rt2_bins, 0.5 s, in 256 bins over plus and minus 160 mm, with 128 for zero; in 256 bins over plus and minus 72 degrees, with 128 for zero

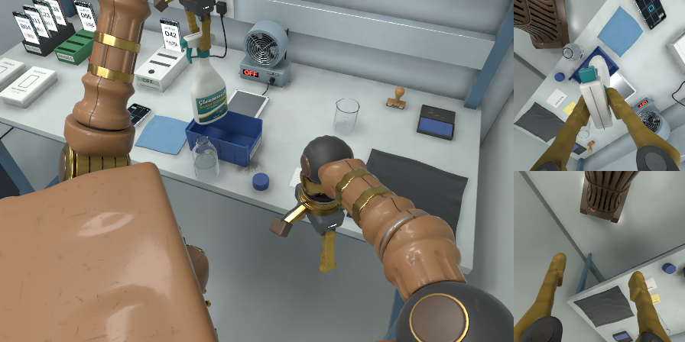R 364 31 264, 0 0 -100, 0 100 0, 100. L 342 601 357, 1 0 -100, -25 97 0, 23. Camera 122 -289 892, 25 61 -75, 92 -39 0

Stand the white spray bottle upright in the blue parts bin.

0 128 128 128 128 128 128 0 127 130 83 128 129 129 254
